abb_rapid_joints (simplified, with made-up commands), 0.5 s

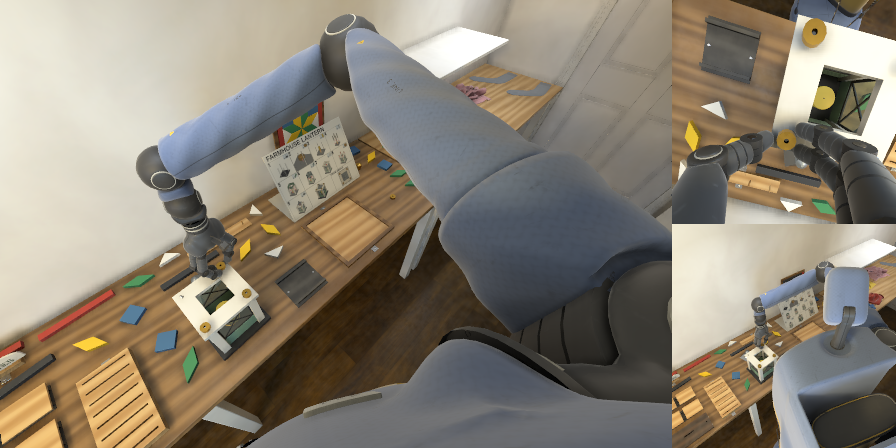R joints 92 9 -113 99 -68 -1 56, 672 102 208, 0 0 -100, -55 84 0, 26, tips 0 -25 177, 15 23 178, -15 23 178. Torso joints 917. Base. Camera 129 -34 928, 58 -26 -77, -40 -91 0
MoveAbsJ [92.5,8.9,-112.7,99.2,-67.9,-1.3,56.5], v10, fine, tool0;
g_MoveTo 25.8;
Set_thumb [0.0,-24.8,176.5];
Set_index [15.2,23.4,177.7];
Set_middle [-15.2,23.4,177.7];
Set_torso [917.1];
Set_base [0.0,0.0,0.0];

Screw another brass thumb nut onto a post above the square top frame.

MoveAbsJ [99.4,6.6,-119.6,100.9,-60.5,3.6,3.1], v60, fine, tool0;
g_MoveTo 26.1;
Set_index [15.2,23.6,177.7];
Set_middle [-15.2,23.0,177.6];
Set_torso [898.1];
